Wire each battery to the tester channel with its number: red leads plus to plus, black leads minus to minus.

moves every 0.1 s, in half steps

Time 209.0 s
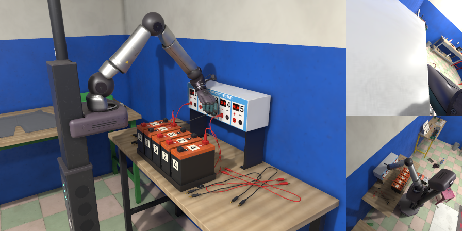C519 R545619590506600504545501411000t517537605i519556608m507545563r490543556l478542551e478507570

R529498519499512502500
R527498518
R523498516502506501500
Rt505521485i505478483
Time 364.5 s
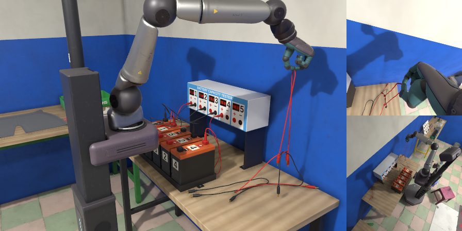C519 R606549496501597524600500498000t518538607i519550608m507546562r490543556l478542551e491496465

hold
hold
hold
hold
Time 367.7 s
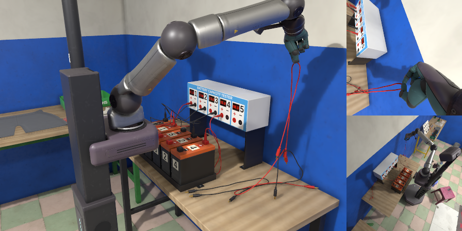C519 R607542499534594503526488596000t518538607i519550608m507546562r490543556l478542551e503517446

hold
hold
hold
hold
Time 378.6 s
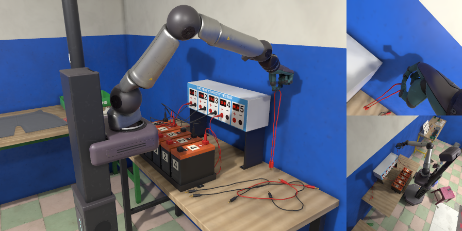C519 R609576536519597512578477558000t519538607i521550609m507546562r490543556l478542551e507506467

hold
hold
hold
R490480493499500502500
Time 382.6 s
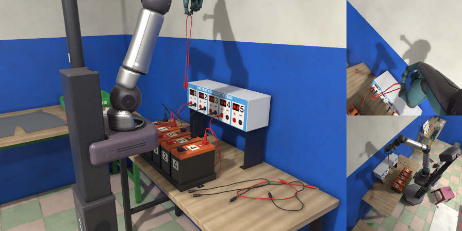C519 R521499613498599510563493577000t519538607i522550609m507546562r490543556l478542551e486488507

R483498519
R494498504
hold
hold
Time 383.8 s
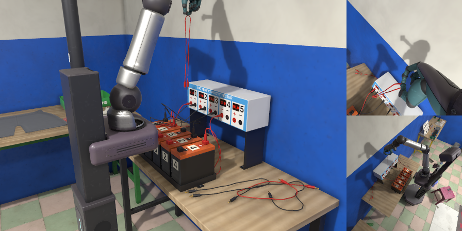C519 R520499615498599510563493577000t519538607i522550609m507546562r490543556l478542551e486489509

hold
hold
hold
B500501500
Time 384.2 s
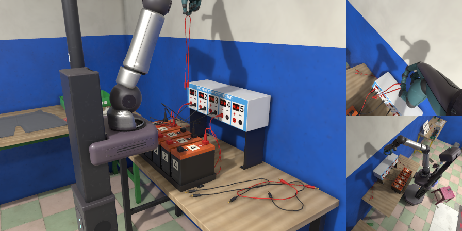C519 R520499615498599510563493578000t519538607i522550609m507546562r490543556l478542551e486489509

B500506500
B500517500
B500529500
B501540500
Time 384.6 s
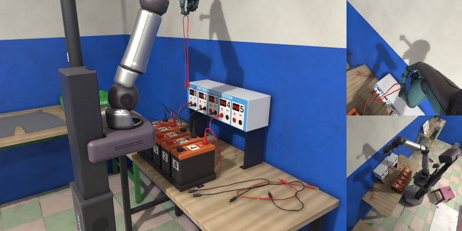C519 R517499619498599511563493577000t519538607i522550609m507546562r490543556l478542551e483489514

B501549500
B501556500
B501561500
B501562500
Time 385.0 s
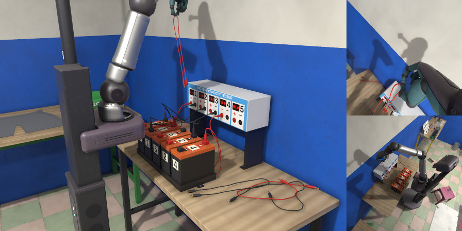C519 R503499643498599511563493578000t519538607i522550609m507546562r490543556l478542551e471489534

B501561500
B500558500
B500552500
B500544500
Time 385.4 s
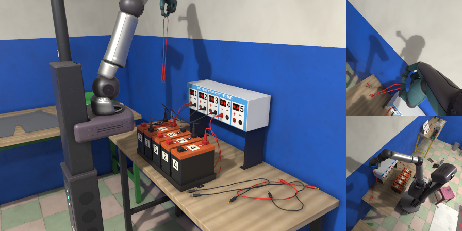C519 R490499664498599510563493578000t519538607i522550609m507546562r490543556l478542551e458489555

B501534500
B501523500
B500511500
hold
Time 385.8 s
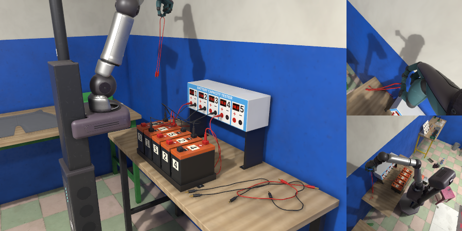C519 R486499671498599510563493577000t519538607i522550609m507546562r490543556l478542551e453489564

hold
hold
hold
hold
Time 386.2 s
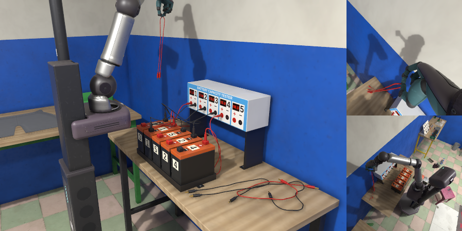C519 R486499671498599510563493578000t519538607i522550609m507546562r490543556l478542551e453489564

hold
hold
hold
hold
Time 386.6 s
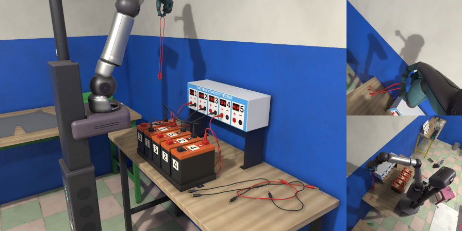C519 R486499671498599510563493578000t519538607i522550609m507546562r490543556l478542551e453489564

R502508501
R505520504497502501500
R508548508497506503500
R509574510497510503500
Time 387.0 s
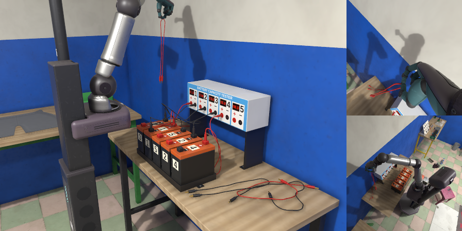C519 R487503672498600509564494577000t519538607i522550609m507546562r490543556l478542551e454489565

R511602511497512503500
R511624511497514503500
R511638511497516503500e505500493
R511646511498516504500e509504499
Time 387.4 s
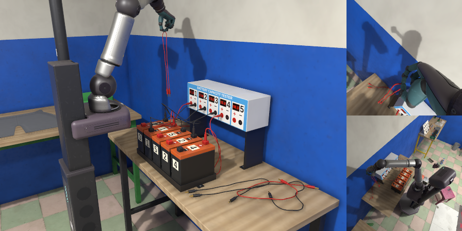C519 R489519674497600507569497572000t519538607i522550609m507546562r490543556l478542551e453489564

R511648511499516502500t499508496e514506508
R511648509499516502500t499507496e517510516
R509646510497516501500t499508496
R509646510497516503500t499509495i499492494
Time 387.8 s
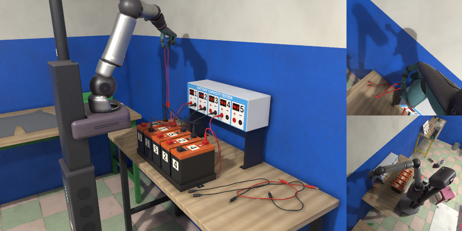C519 R491546677496600506576499565000t519538607i522550609m507546562r490543556l478542551e456490565

R506646507497516501500t499510494i499491493
R504646502499514502500t500509495i500491494
R501640498500510500500t501508496i502492495e521516533
R498628495t501509495i502491494e522518531
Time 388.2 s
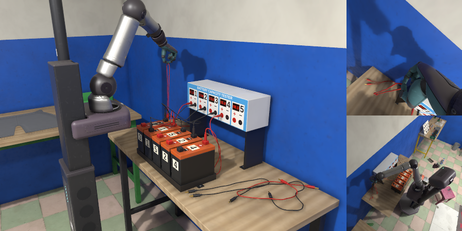C519 R492568678496600506580500560000t518538607i519550609m507546562r490543556l478542551e458492571

R496610494t501508496i502492495e520518530
R493590495t501506496i502493495e515516526
R490568493
R487550495
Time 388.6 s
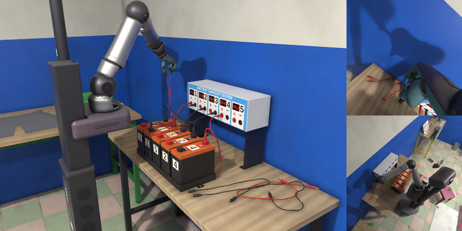C519 R491581677496600506581500559000t518538607i519550608m507545562r490543556l478542551e461495575

R486538492
R484532491
R484530491
R482528492
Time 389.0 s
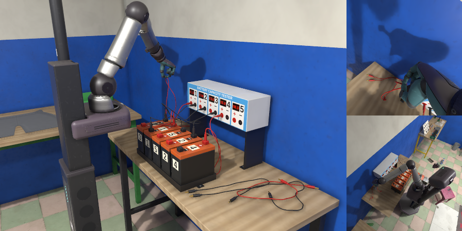C519 R488588677496600506581500559000t518538607i519550608m507545562r490543556l478542551e461495576

R480528491
R480528491
R470530489
R458532487
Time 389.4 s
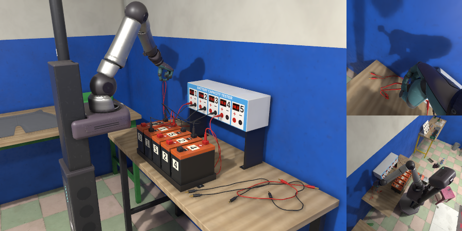C519 R486592676496600506581500559000t518538607i519550608m507546562r490543556l478542551e460495578

R437536480
R418544474
R398556470500502500500e469494522
R387566465500504500500e469498532
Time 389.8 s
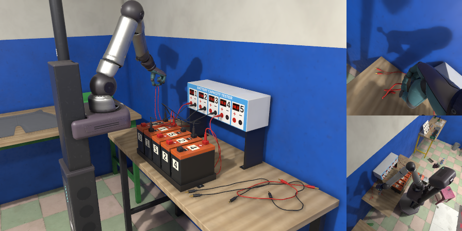C519 R472600672496600506581500559000t518538607i519550608m507546562r490543556l478542551e455494580

R378580466500510500500e472508551
R375592467500518500500e474520572
R373604472500528500500
R372612479500538500500
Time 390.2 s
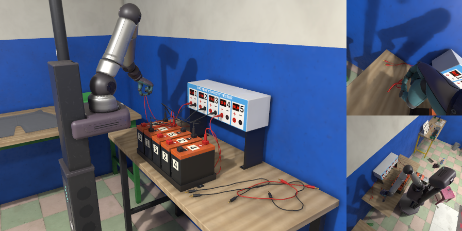C519 R453615668496600506586500550000t518538607i519550608m507546562r490543556l478542551e451496590

R372620485500544500500
R371628491500546500500
R370636499501546498500
R371644506501546498500e431636647
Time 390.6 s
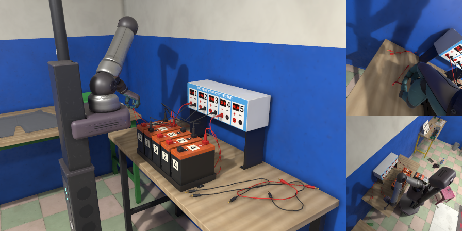C519 R433635667498600506596500528000t518538607i519550608m507546562r490543556l478542551e444509611

R372652515501546498500e421654636
R376656521500542500500t501507496e414666620
R381658526500534500500t501509496i502492494e409668598
R389650527500524500500t501510495i502491493e407662576
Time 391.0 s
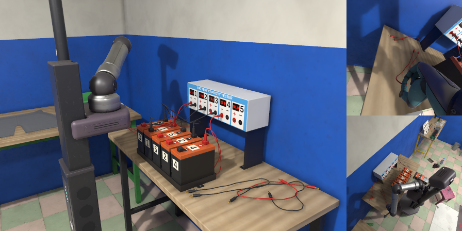C519 R416656670499600507600500509000t518538607i519550608m507546562r490543556l478542551e431533631

R407628524502516501500t501511494i502490492e422638552
R429598518t501512494i502489492
R457562510t502513493i503488491
R478532506
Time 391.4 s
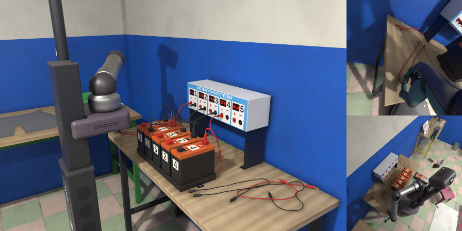C519 R404674674500600507600500501000t518538607i519550608m507546562r490543556l478542551e421552638

Rt501509495i502491493
Rt501506496i502493495
R498500499
hold
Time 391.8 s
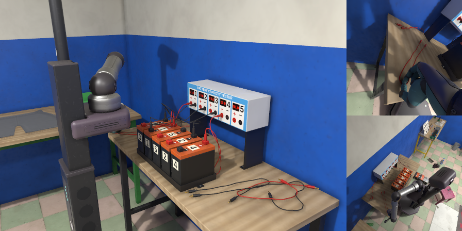C519 R403675674500600507600500502000t518538607i519550608m507545562r490543556l478542551e420554638

Rt501507497
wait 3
R501498498
hold
hold
Rt500505497i501495496m500499501r500499501
R501498498t500501498i500502498m500500502r500498503l500500503
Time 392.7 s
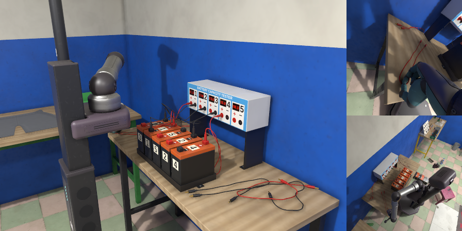C519 R403675674500600507600500502000t518538607i519550608m507545563r490543556l478542551e420554638

Rt500495499i499510499m500499506r500499505l501498506
Rt500493500i499512500m500499507r500498506l501498507
Rr500499504
Rl500499503
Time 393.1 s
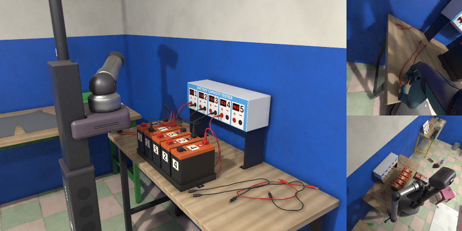C519 R403675674500600507600500502007t517532606i518562608m507544570r490541563l479539558e420554638

Rm499500505r500500502
Rr500500502
Rm500500503r500500502
Rr500500502
R501494498
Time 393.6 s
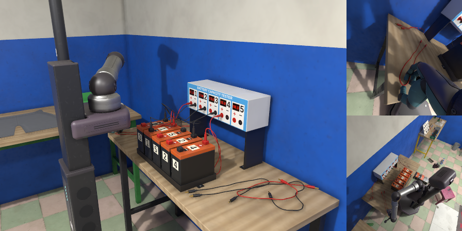C519 R403675674500600507600500502007t517531606i518563608m506544574r490541565l479539559e420554638

R501488498
R501466498
R499434497
R499424497
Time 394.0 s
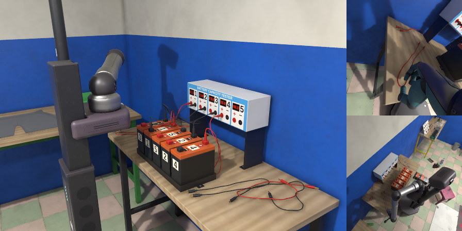C519 R403670674500600507600500502007t517531606i518563608m506544574r490541566l479539559e420550637

R500442496
hold
hold
hold
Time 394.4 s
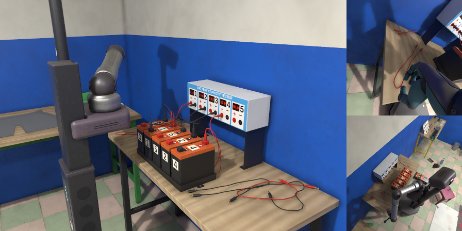C519 R403664674500600507600500502007t517531606i518563608m506544574r490541566l479539559e421544636

hold
R502494496500492500500t500497500i499503500e509498499
R504490495499484502500
R508488492496472505500
R514490488494460508500
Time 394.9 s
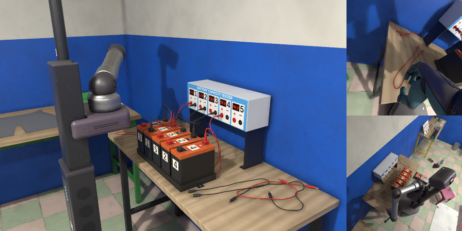C519 R404663674498600506600501508011t517528606i517566608m506544574r490541566l479539559e423543635

R520492484491446511500
R527494481487436514500
R531496478485430515500
R535496480481426514500e574466475
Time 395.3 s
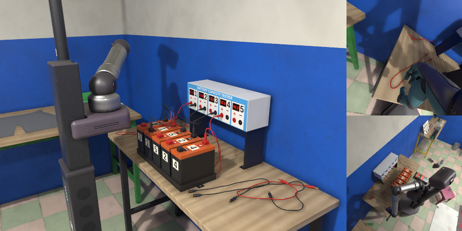C519 R407663671491600499592509538012t518528606i517566608m506544574r490541566l479539559e430536633

R535498480479426513500
R536498482477428512500
R536498482478430510500
R535498484479432509500
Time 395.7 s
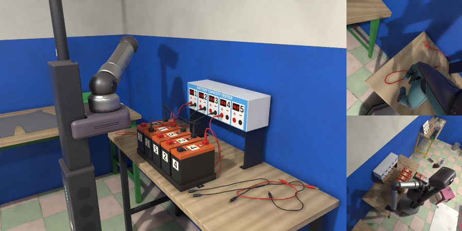C519 R412662668488598482570521568012t518528606i517566608m506544574r490541566l479539559e442532629

R535498484481434505500
R534498486480434502500
R533498488480436500500
R533498488481436499500
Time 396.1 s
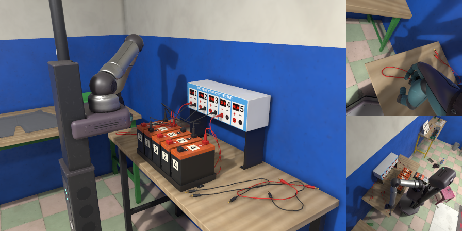C519 R418662666495595468542531585012t518528606i517566608m506544574r490541566l479539559e449531626

R533498488484438497500e544506484
R533498488484436497500
R535498489484436496500
R535498489487434495500
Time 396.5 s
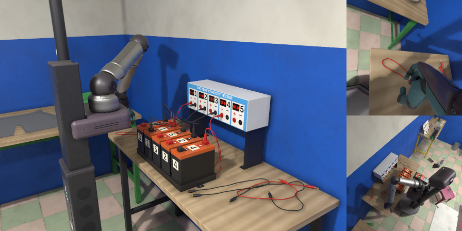C519 R424662664509591460512539591012t518528606i517566608m506544574r490541566l479539559e456531623

R536498487488434493500
R538496488490432493500
R540496487492432494500
R540496487494430493500e542508479
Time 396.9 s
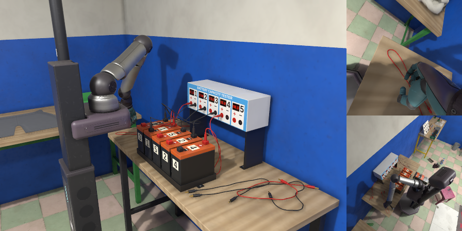C519 R430662663526588461481544588012t518528606i517566608m506544574r490541566l479539559e461532621

R540496487496430494500
R542496487496430494500
R542494487497430497500
R542494487499430497500
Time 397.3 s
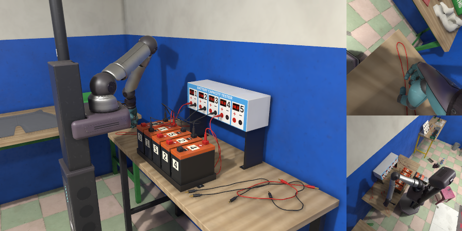C519 R437661662540587470455547576012t518528606i517566608m506544574r490541566l479539559e468533617

R542494487500432500500
R544494488500436500500
R541494489501438503500
R541494489501440503500e569530451
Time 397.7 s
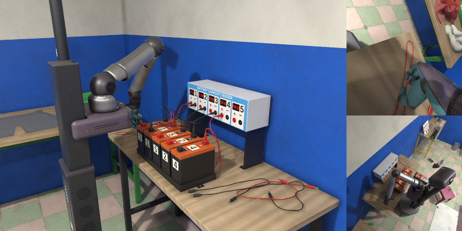C519 R444660661549586488429547553012t518528606i517566608m506544574r490541566l479539559e476534611

R539494490500442504500
R541494491500444506500
R540496493499446508500
R540496493499446508500
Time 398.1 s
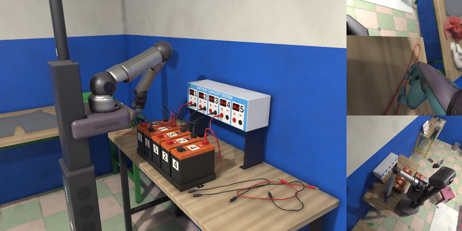C519 R451660660548588502416545529012t518528606i517566608m506544574r490541566l479539559e487540603

R540494493498446510500
R540494493498444510500
R544494495495444511500
R544494495493442512500e540566456
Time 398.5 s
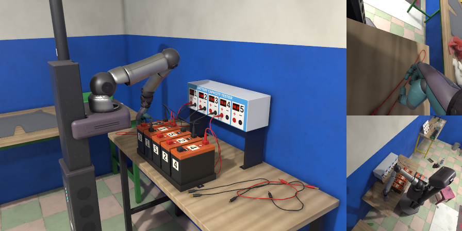C519 R457659660541590514409541502012t518528606i517566608m506544574r490541566l479539559e495548594

R548494494490440513500
R548496494489438515500
R552496496487436516500
R551496498482436516500
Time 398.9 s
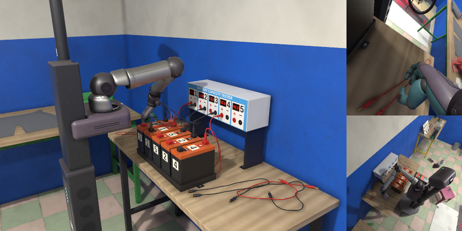C519 R464659660528594520410533470012t518528606i517566608m506544574r490541566l479539559e500558590

R552496500480434516500
R552496500477432514500
R552498500475432513500
R552498500471432512500e464534565
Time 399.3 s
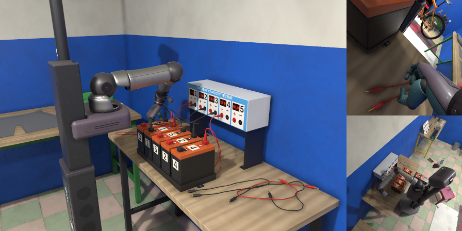C519 R472659661514598516425521437012t518528606i517566608m506544574r490541566l479539559e498564595

R550502499470436509500
R548504501472444505500
R541508500472462504500
R535510500478478501500
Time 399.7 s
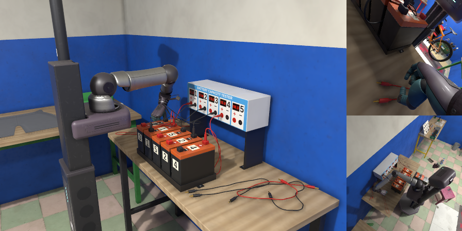C519 R479660661506600504447507415012t518528606i517566608m506544574r490541566l479539559e491568605

R522510499482490501500
R514506497
R505504498
hold
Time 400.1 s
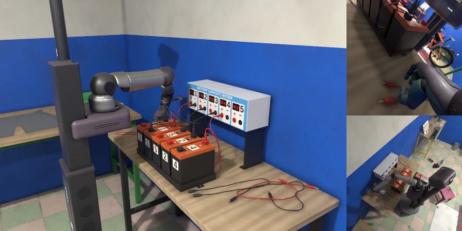C519 R482661660506600496451500413012t518528606i517566608m506544574r490541566l479539559e488572609

hold
hold
R517514490
R537532483
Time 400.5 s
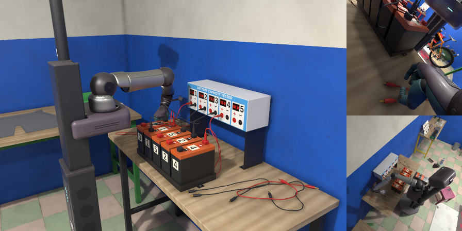C519 R482662660506600496451500413012t518528606i517566608m506544574r490541566l479539559e488572610

R554556475
R557572474
R542572479e494558498
R523558486
